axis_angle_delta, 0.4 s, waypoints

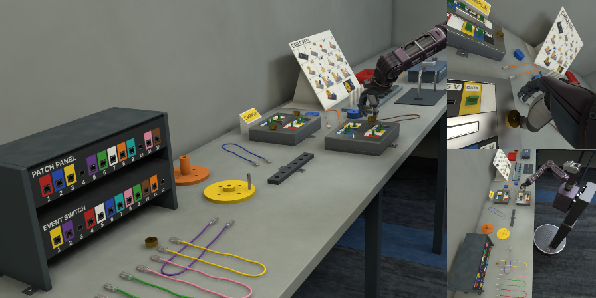R 561 -60 61, 0 0 -100, 99 -17 0, 30, tips -3 25 100, 20 67 105, 5 68 105, -9 34 55, -18 33 50. Base. Camera -708 1067 529, 86 -40 -32, -44 -89 -8

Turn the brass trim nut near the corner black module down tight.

position: 1.9 0.3 -0.2; rotation: 0.47 0.61 0.64 0.4; gripper: 6.0; thumb: 1.6 -2.9 0.3; index: 0.0 0.0 0.0; middle: 0.0 0.0 0.0; ring: 0.0 0.0 0.0; little: 0.0 0.0 0.0
base: 0.0 0.0 0.1
